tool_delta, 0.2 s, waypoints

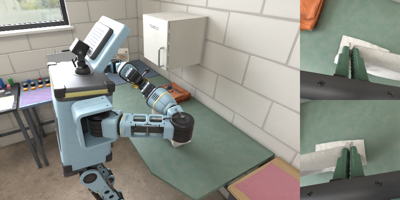R 119 636 959, 61 72 34, 48 1 -88, 4. L 17 637 1149, 60 72 34, 48 1 -88, 6. Base. Camera 950, -1 52 85, 100 1 0

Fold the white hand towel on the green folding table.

R476500498499496499496 L476499498500496500501 B500500500
